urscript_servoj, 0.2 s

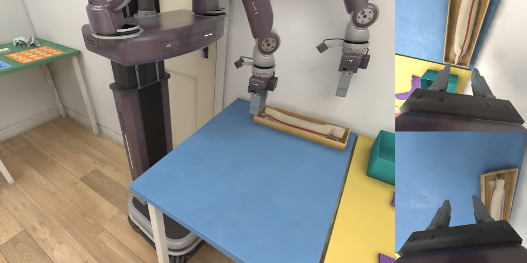R joints -46 38 50 67 12 22 26, 337 125 125, -2 9 -100, -15 98 10, 51. L joints 15 54 11 81 1 30 -7, 533 314 184, 8 1 -100, -16 99 -1, 50. Torso joints 838. Base. Camera 657 -536 518, -55 61 -58, 74 67 0
servoj([-0.8060, 0.6602, 0.8727, 1.1707, 0.2093, 0.3884, 0.4601]) # right
rq_move(117) # right
servoj([0.2624, 0.9390, 0.1939, 1.4056, 0.0259, 0.5219, -0.1196]) # left
rq_move(120) # left
set_torso([0.838])
set_base([0.000, 0.000, 0.0000])

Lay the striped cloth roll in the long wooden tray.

halt
